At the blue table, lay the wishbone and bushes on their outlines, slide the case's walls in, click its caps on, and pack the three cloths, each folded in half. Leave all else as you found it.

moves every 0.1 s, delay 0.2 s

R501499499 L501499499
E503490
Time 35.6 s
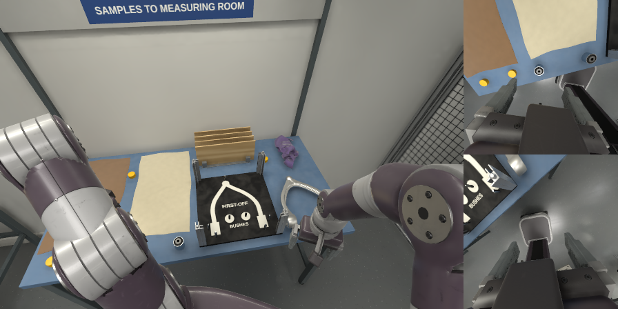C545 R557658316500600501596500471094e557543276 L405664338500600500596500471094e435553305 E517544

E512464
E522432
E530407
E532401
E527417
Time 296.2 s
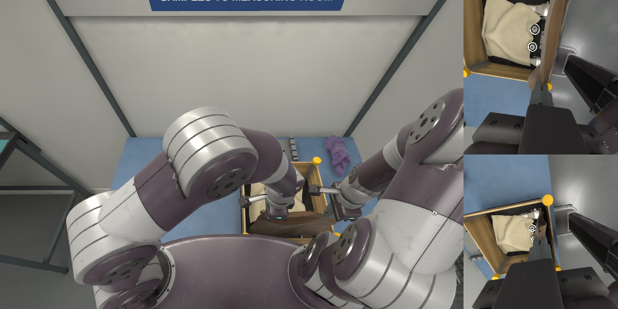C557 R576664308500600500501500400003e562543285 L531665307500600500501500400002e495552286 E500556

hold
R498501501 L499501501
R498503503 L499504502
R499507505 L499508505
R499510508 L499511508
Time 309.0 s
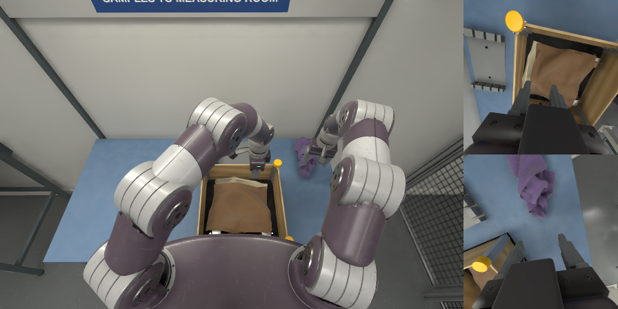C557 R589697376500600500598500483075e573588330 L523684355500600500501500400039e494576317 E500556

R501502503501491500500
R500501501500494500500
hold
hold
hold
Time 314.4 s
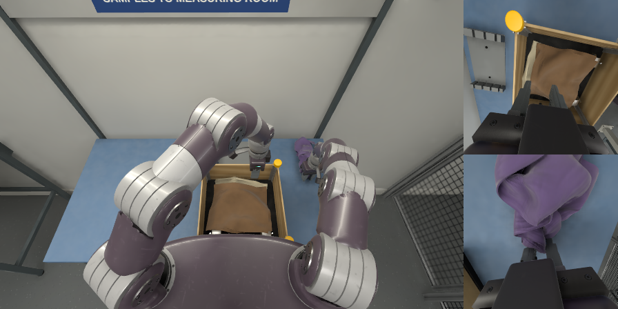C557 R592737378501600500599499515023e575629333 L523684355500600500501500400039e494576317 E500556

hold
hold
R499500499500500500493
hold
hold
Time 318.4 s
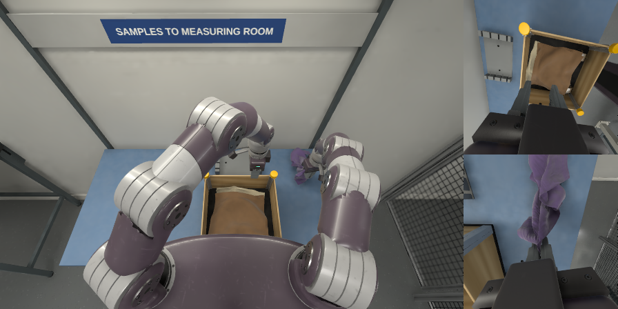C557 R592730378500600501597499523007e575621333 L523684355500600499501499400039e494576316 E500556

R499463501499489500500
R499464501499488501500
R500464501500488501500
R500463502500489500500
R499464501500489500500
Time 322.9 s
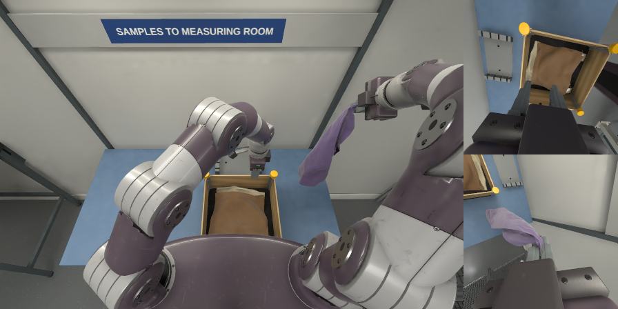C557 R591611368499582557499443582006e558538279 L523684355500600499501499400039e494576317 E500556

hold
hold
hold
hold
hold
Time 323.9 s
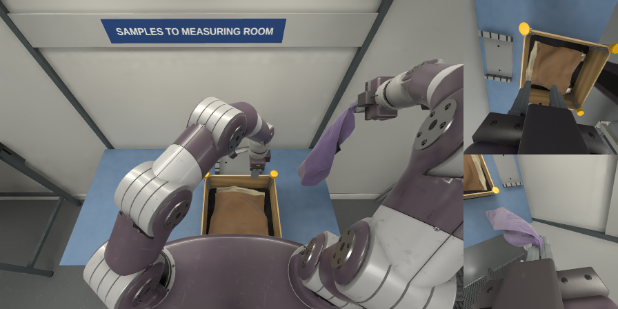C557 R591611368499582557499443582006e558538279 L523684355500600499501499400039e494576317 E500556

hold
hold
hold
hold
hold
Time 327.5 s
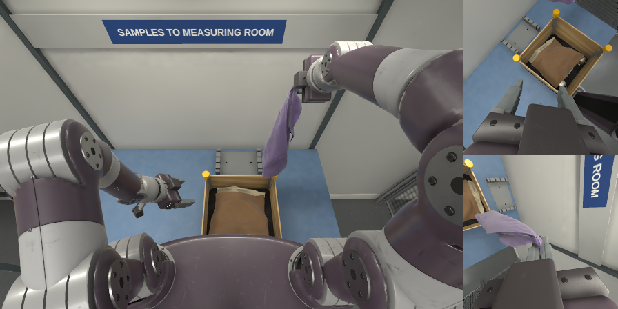C557 R546595370499574567499433574006e549530266 L461672327541584535552510415071e445557287 E500556

R473498501e497500504 L471496487502496491500
R472498500e497500505 L470497486502496491504
R472498499 L470497486503497492500
R473499500 L470497486503497492500
R476499500500499500500 L473497488502497492500
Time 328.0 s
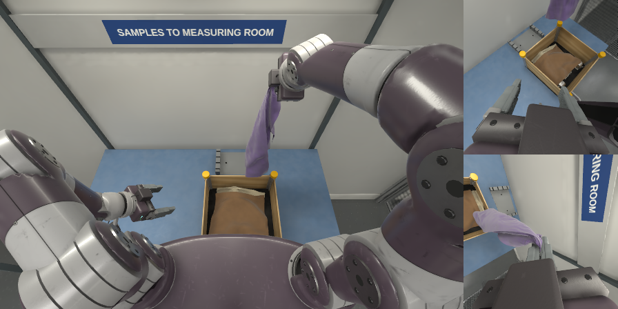C557 R531594371499574567499433574006e548531268 L446670320551575543560506420078e430560283 E500556

R479499500 L477497489501497493500
R485498500500500500500 L483498492501498495500
R491499499 L490499494500499497500
R497499499 L496499497500500498500
L499499499
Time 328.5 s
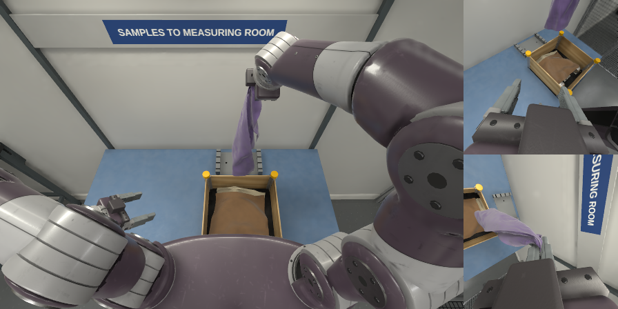C557 R519594371499574567499433574006e546531272 L432668314557565550565501424078e417564278 E500556

R502500500 L501500499
hold
hold
R501499499
L502499500
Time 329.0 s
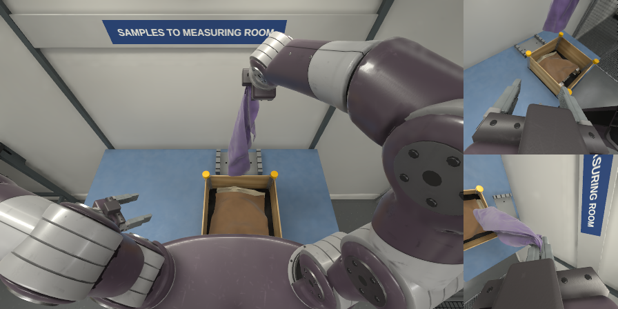C557 R518594371499574567499433574006e545531272 L431668314558564550565500424078e415565277 E500556

R503499499 L503499500
hold
hold
hold
hold
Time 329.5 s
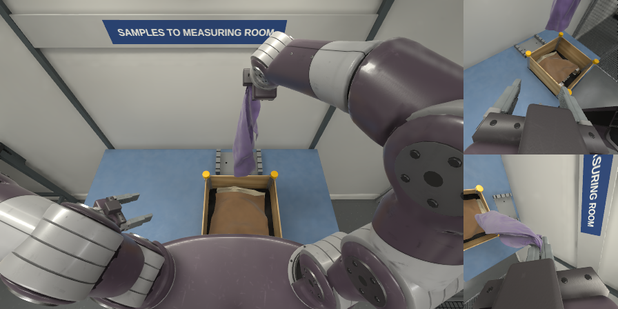C557 R518594371499574567499433574006e546531272 L431668314558564550565500424078e415565277 E500556

hold
B499505500
B498513500
B497523500
B497531500
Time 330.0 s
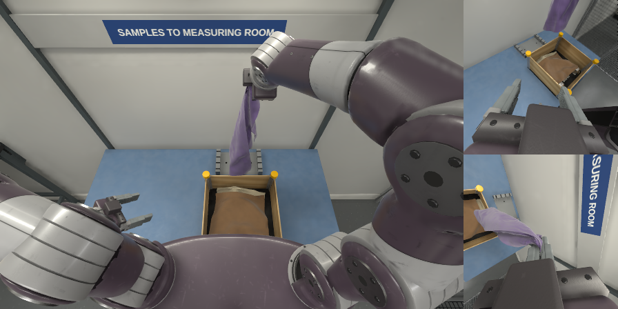C557 R518594371499574567499433574006e545531272 L431668314558564550565500424078e415565277 E500556

B495540500
B494546500
B493552500
B493557500
B493561500
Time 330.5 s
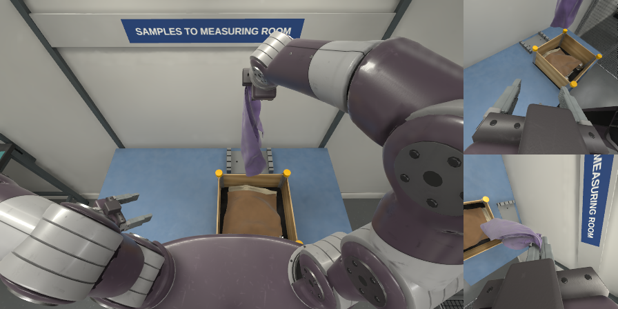C557 R518594371499574567499433574006e545531272 L431668314558564550565500424078e414565277 E500556

B493564500
B492565500
L499500500 B492565500
B492564500
B492562500
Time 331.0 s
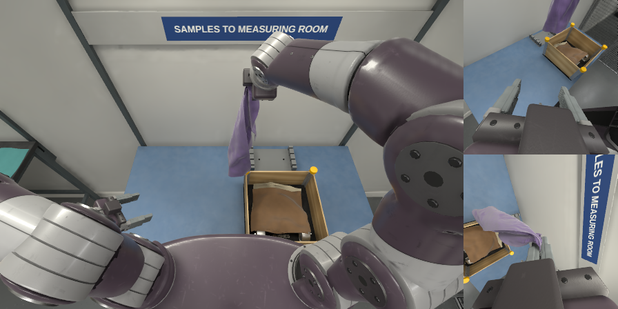C557 R518594371499574567499433574006e545531272 L431668314558564550565500424078e415565277 E500556

B492558500
B493553500
B494547500
B496539500
B496533500
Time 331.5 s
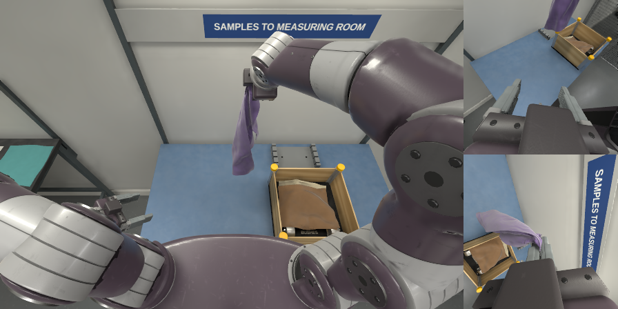C557 R519594371499574567499433574006e547531272 L432669314559564550565500424078e417565278 E500556

B497524500
B498515500
hold
hold
hold
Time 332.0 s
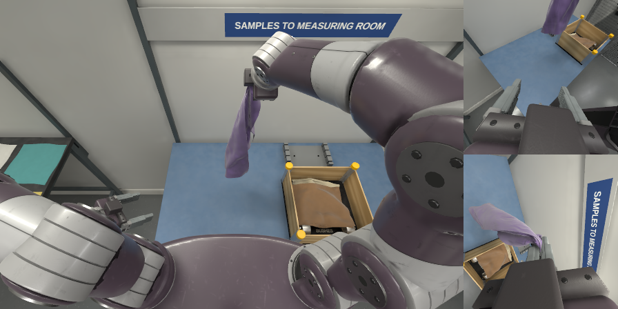C557 R519594371499574567499433574006e547531272 L432669314559564550565500424078e418565277 E500556

hold
hold
hold
hold
hold
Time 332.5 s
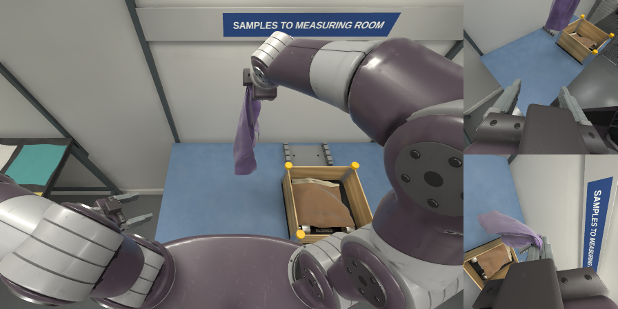C557 R518594371499574567499433574006e545531272 L431668314558564550565500424078e415565277 E500556

hold
hold
R502502499
R501506499499500500500
R500512500498500500500
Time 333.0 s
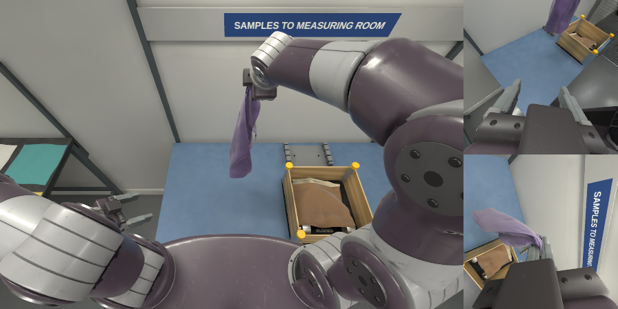C557 R518594371499574567499433574006e545531272 L431668314558564550565500424078e415565277 E500556

R500518500497500500500
R501523500496500500500
R501526500496500500500
R501528500496500500500
R501529499495500500500
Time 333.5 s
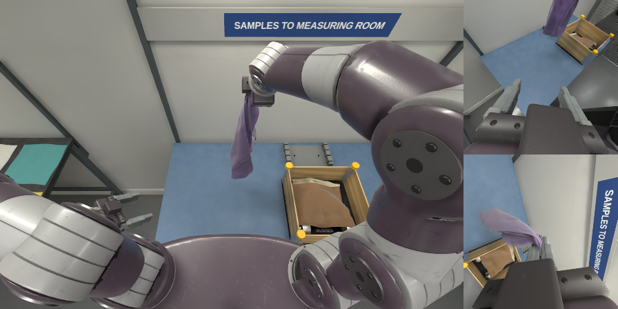C557 R518602371499577563499437577006e544532276 L431668314558564550565500424078e416565277 E500556

R501528499495500500500
R501528499495500500500
R501527499496500501500
R501527499496500501500
R501524499496500500500
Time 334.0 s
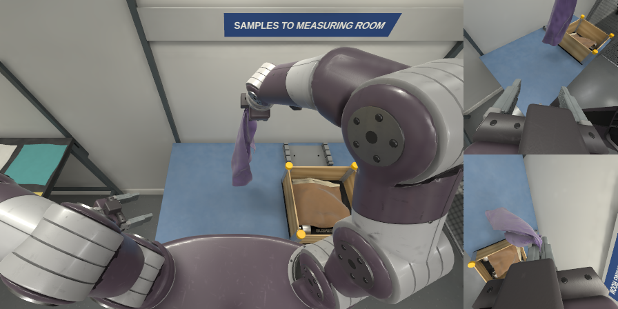C557 R518617372500583556499444583006e541535284 L431668314558564550565500424078e415565277 E500556

R501521499496500500500
R500514499497500500500
R500508499
R501503499
hold
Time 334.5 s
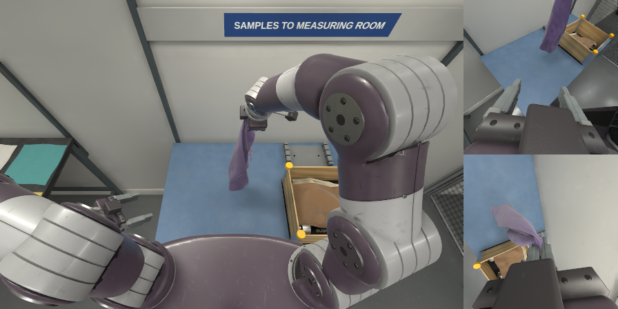C557 R518629372499586550499450586006e538538291 L431668314558564550565500424078e415565277 E500556

hold
hold
hold
hold
hold
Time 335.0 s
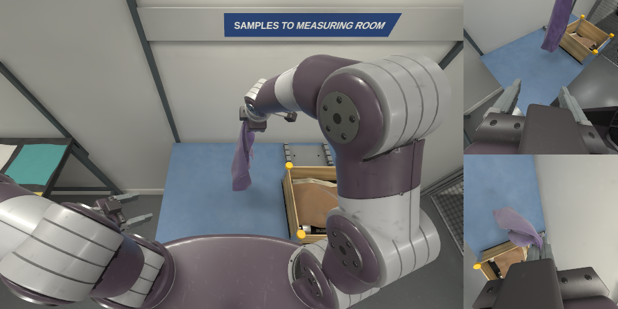C557 R518630372499586550499450586006e538538292 L431668314558564550565500424078e415565277 E500556

hold
hold
hold
hold
hold
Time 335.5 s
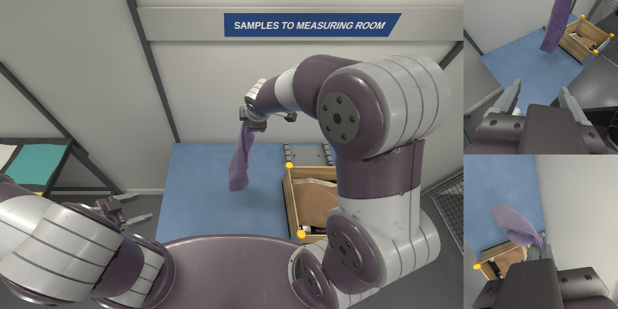C557 R518630372500586550499450586006e538538292 L431668314558564550565500424078e416565277 E500556

hold
hold
hold
hold
hold
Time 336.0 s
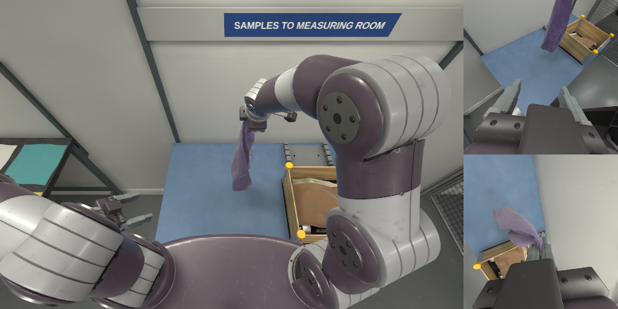C557 R518630372500586550499450586006e538538292 L431668314558564550565500424078e416565277 E500556

hold
hold
hold
hold
hold
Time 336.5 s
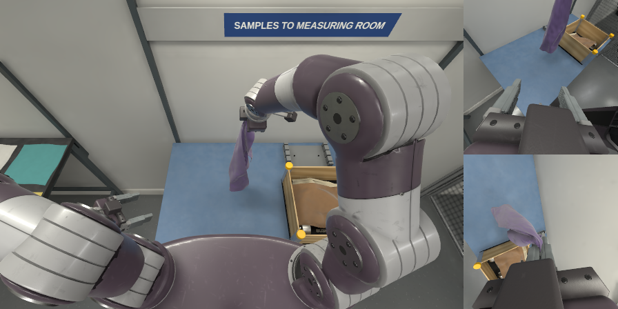C557 R518630372500586550499450586006e538538292 L431668314558564550565500424078e416565277 E500556

hold
hold
hold
hold
R501499499499501501500 L502500500
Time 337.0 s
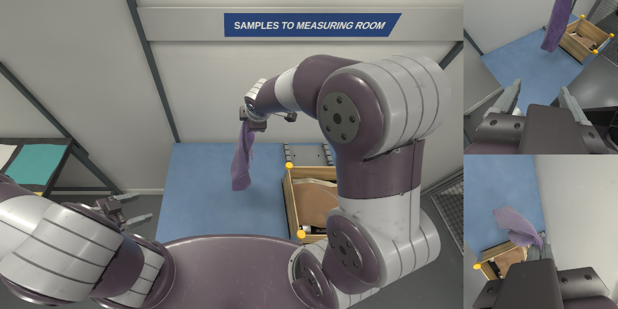C557 R518630372500586550499450586006e538538292 L431668314558564550565500424078e416565277 E500556

R501499499499503502500 L504501501500499500500
R501500499499507504500 L508504502501498499500
R501500499500510505500 L511506503501497499500
R501499499499512506500e500500500 L513507505501497499500e508509501
R500499499499514507500e500499501 L514508506502496499500e514511499
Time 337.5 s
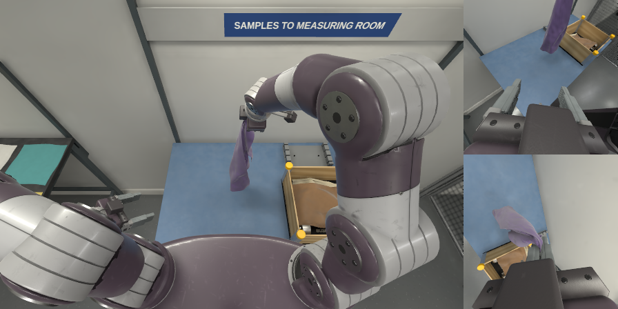C557 R518630372499587549505451587006e538538292 L433669315558563551566500425078e416566278 E500556

R501500498499514507500e499499501 L514508506502496499500e516512498
R501500498499515508500e499498501 L515508506501496499497e516511498
R500499499499515508500e500498501 L515508506501496499500e516511499
R500499499498514508500 L514508506501496500500e513510500
R500499499498514508500e500499501 L510506504501497500500e510507500
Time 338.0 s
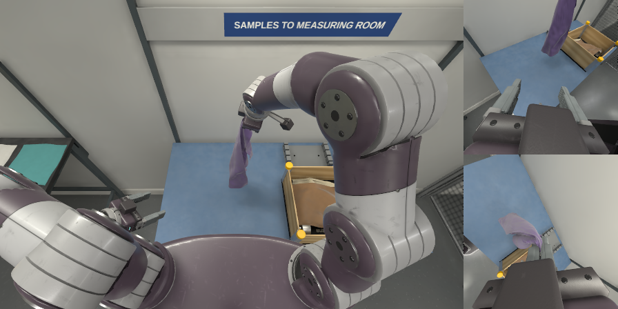C557 R517630372501588548532454583006e538538293 L439674318556561556571500429076e422572278 E500556

R500499499499514507500
R500499499500509504500
L501499499
hold
hold
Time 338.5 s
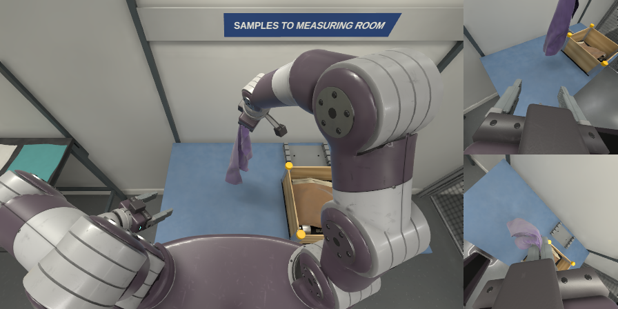C557 R517630372501589546556462574006e537538293 L443677320554560559573500432075e426575278 E500556

Re500502499
hold
hold
hold
hold
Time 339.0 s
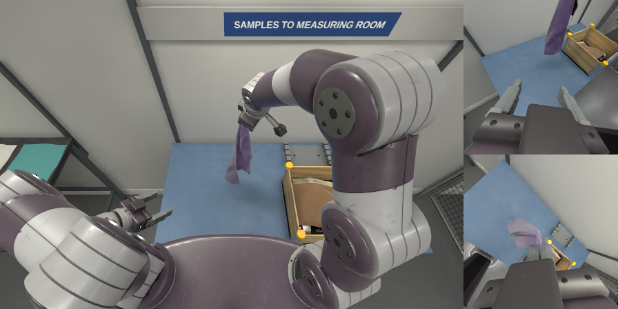C557 R517630372501589546556462574006e537538293 L443676320554560559573500432075e426574278 E500556

hold
hold
hold
hold
hold
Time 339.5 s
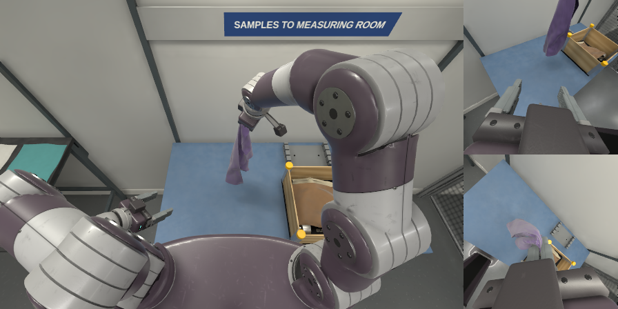C557 R517630372501589546556462574006e537538293 L443676320554560559573500432075e426574278 E500556

hold
hold
hold
hold
hold
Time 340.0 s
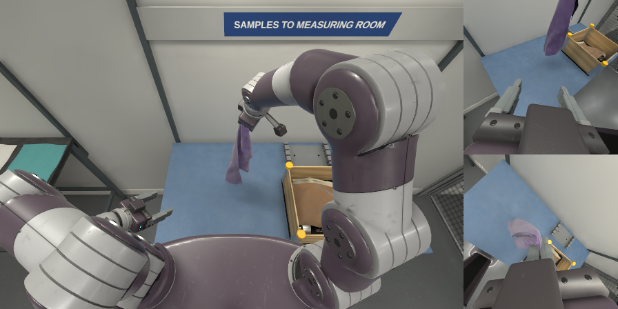C557 R517630372501589546556462574006e537538293 L443676320554560559573500432075e426574278 E500556

hold
hold
hold
hold
hold
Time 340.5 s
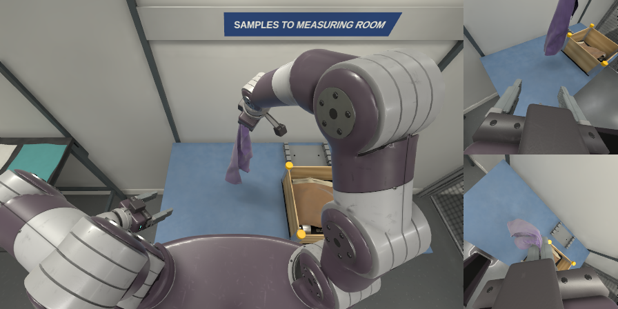C557 R517630372501589546556462574006e537538293 L443676320554560559573500432075e426574278 E500556

hold
hold
hold
hold
hold
hold
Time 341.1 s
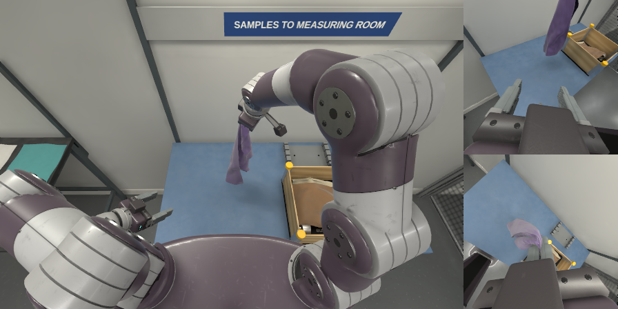C557 R517630372501589546556462574006e537538293 L443676320554560559573500432075e426574278 E500556

hold
hold
hold
R501500499500502501500
R501500499500504502500
R501499498499506503500
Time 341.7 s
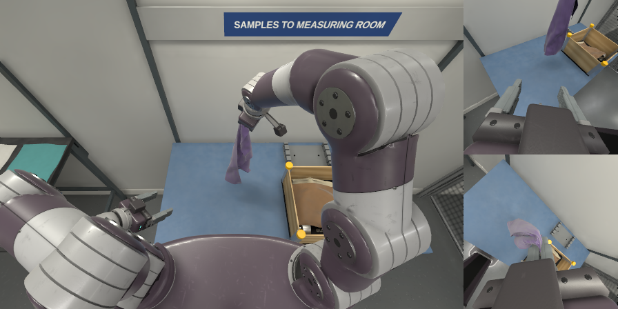C557 R517630372501589546556462574006e537538293 L443676320554560559573500432075e426574278 E500556

R501499498499509505500
R501499499499512506500
R501500499499514507500
R501500499499515507500
R501499499499515507500
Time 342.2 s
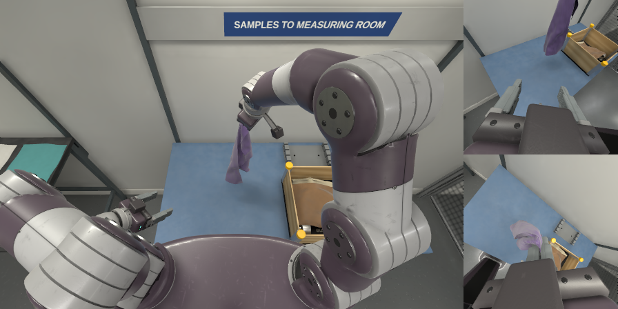C557 R517630371501590545568467566006e537538293 L443676320554560559573500432075e426574278 E500556

R501499499499514507500
R501499498500514508500
R501500498500515508500
R501499498499515507500
R501499499499515507500
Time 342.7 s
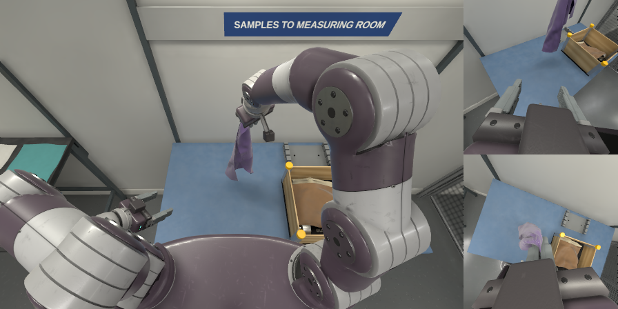C557 R517630371500590543586478545007e537538294 L444676320554560559573500432075e426574278 E500556

R501499499499514507500
R501499499499514507500
R501499499499514507500
R501500499499515507500
R501500499499515506500
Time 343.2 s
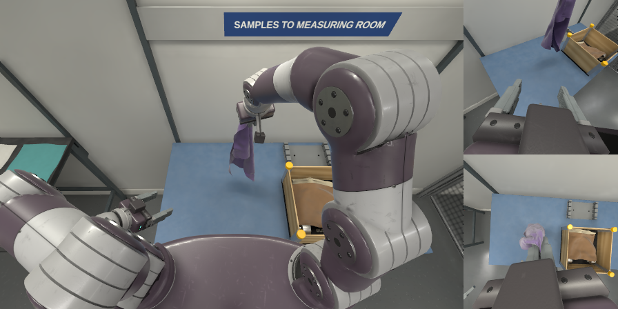C557 R517630371500591541597491521007e538539294 L443676320554560559573500432075e426574278 E500556

R501499499500515506500
R501499499500514506500
R501499498499514506500
R501499498499515506500
R501499499500515507500
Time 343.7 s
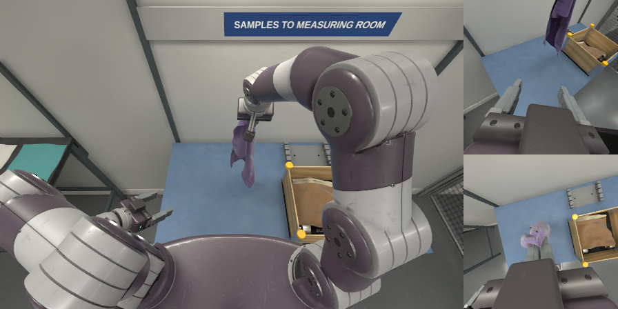C557 R517630371500592540600503494007e538539294 L443676320554560559573500432075e426574278 E500556

R501499499500515507500
R501500499499515506500
R501499499499515506500
R501499499500515506500
R501499499500514506500
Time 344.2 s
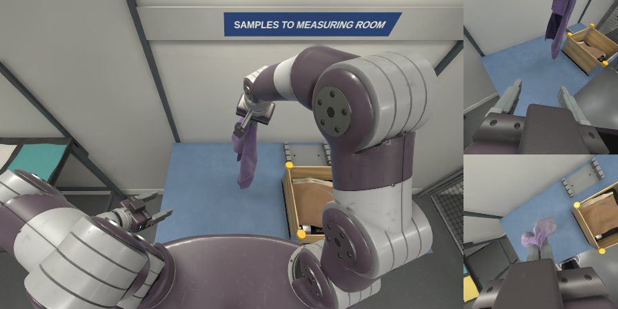C557 R517630371500592538593514467007e537539295 L443676320554560559573500432075e426574278 E500556

R500499499500513506500
R501499498499511505500
R501499498499508503500
R501500499500505502500
hold
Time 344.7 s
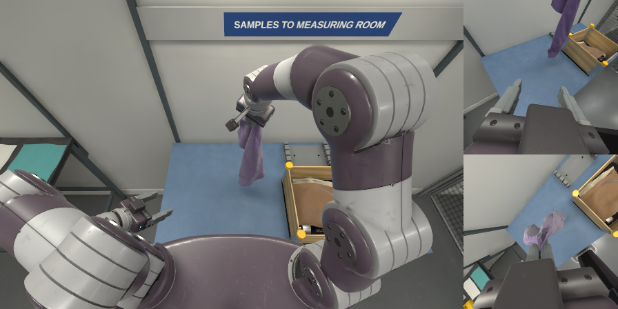C557 R517630371499593538580523445007e538539295 L443676320554560559573500432075e426574278 E500556

R501499499
hold
hold
hold
hold
